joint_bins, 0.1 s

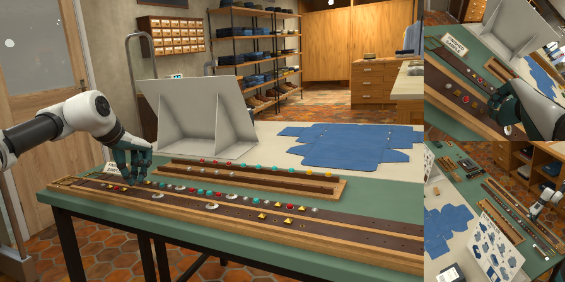R joints -13 51 116 36 -58 20, 408 -396 56, 1 -1 -100, 100 5 1, 4, tips 15 36 124, 24 54 126, 6 56 125, -10 42 58, -22 41 52. Torso joints 418. Base. Camera -116 -975 343, 81 52 -27, 52 -85 -10

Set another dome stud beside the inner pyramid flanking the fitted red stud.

125 131 129 128 131 130 0 128 128 128 128 128 128 128 128 128 128 128 128 128 128 128 128 128 128 128
